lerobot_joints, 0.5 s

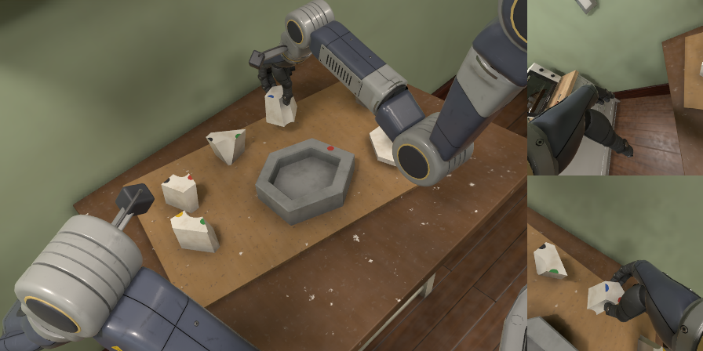R joints 26 26 8 81 -5 -70 2, 520 -473 118, 0 0 -100, 81 -59 0, 38, tips 15 20 124, 24 73 125, 6 73 125, -10 42 57, -22 41 51. L joints -3 33 0 106 -2 -102 3, 523 173 265, 0 0 -100, -100 0 0, 96, tips 15 12 123, 21 -106 124, 4 -106 125, -13 -107 122, -28 -104 102. Torso joints 676. Base. Camera 184 305 755, 33 -61 -72, -93 -33 -14
{"right_j1.pos": 25.6, "right_j2.pos": 26.3, "right_j3.pos": 8.4, "right_j4.pos": 81.2, "right_j5.pos": -5.1, "right_j6.pos": -70.0, "right_j7.pos": 2.1, "right_grip.pos": 40, "right_thumb_x.pos": 15.2, "right_thumb_y.pos": 20.3, "right_thumb_z.pos": 124.1, "right_index_x.pos": 23.7, "right_index_y.pos": 73.2, "right_index_z.pos": 125.5, "right_middle_x.pos": 6.2, "right_middle_y.pos": 73.4, "right_middle_z.pos": 125.2, "right_ring_x.pos": -9.7, "right_ring_y.pos": 41.9, "right_ring_z.pos": 56.7, "right_little_x.pos": -21.8, "right_little_y.pos": 41.2, "right_little_z.pos": 51.0, "left_j1.pos": -3.3, "left_j2.pos": 32.9, "left_j3.pos": -0.4, "left_j4.pos": 106.3, "left_j5.pos": -2.1, "left_j6.pos": -102.2, "left_j7.pos": 2.6, "left_grip.pos": 100, "left_thumb_x.pos": 15.0, "left_thumb_y.pos": 12.0, "left_thumb_z.pos": 123.1, "left_index_x.pos": 21.1, "left_index_y.pos": -105.7, "left_index_z.pos": 124.2, "left_middle_x.pos": 4.0, "left_middle_y.pos": -106.2, "left_middle_z.pos": 125.3, "left_ring_x.pos": -12.6, "left_ring_y.pos": -106.9, "left_ring_z.pos": 121.5, "left_little_x.pos": -28.2, "left_little_y.pos": -104.4, "left_little_z.pos": 102.2, "t1.pos": 676.1, "forward.pos": 0.0, "left.pos": 0.0, "turn_left.pos": 0.0}

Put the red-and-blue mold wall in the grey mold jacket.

{"right_j1.pos": 10.8, "right_j2.pos": 13.7, "right_j3.pos": 5.6, "right_j4.pos": 100.5, "right_j5.pos": -28.5, "right_j6.pos": -88.2, "right_j7.pos": 43.6, "right_grip.pos": 24, "right_thumb_x.pos": 16.1, "right_thumb_y.pos": 33.7, "right_thumb_z.pos": 121.2, "right_index_x.pos": 22.7, "right_index_y.pos": 65.7, "right_index_z.pos": 124.2, "right_middle_x.pos": 6.3, "right_middle_y.pos": 66.3, "right_middle_z.pos": 123.4, "right_ring_x.pos": -10.7, "right_ring_y.pos": 42.7, "right_ring_z.pos": 55.8, "right_little_x.pos": -21.5, "right_little_y.pos": 41.3, "right_little_z.pos": 50.8, "left_j1.pos": -3.4, "left_j2.pos": 32.9, "left_j3.pos": -0.4, "left_j4.pos": 106.2, "left_j5.pos": -2.1, "left_j6.pos": -102.1, "left_j7.pos": 2.6, "left_grip.pos": 100, "left_thumb_x.pos": 15.0, "left_thumb_y.pos": 12.0, "left_thumb_z.pos": 123.1, "left_index_x.pos": 21.1, "left_index_y.pos": -105.7, "left_index_z.pos": 124.2, "left_middle_x.pos": 4.0, "left_middle_y.pos": -106.2, "left_middle_z.pos": 125.3, "left_ring_x.pos": -12.6, "left_ring_y.pos": -106.9, "left_ring_z.pos": 121.5, "left_little_x.pos": -28.2, "left_little_y.pos": -104.4, "left_little_z.pos": 102.2, "t1.pos": 676.1, "forward.pos": -0.2, "left.pos": 0.1, "turn_left.pos": 0.0}
